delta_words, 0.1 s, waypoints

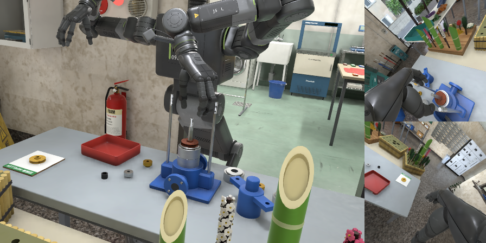R -377 132 1250, 0 100 0, -50 0 -86, 96, tips 15 -12 123, 21 106 124, 4 106 125, -13 107 122, -28 104 102. L 45 227 806, 0 100 0, -64 1 77, 55, tips 15 -12 124, 24 -82 125, 6 -82 125, -10 -40 66, -21 -39 60. Base. Camera 455, 2 31 95, 100 -7 0

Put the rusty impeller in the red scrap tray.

R right 0 tipaway 0 L down 64 near 1 cw 4 open 1t500501500i500500500m500500500r500500500l500500500 B499500500
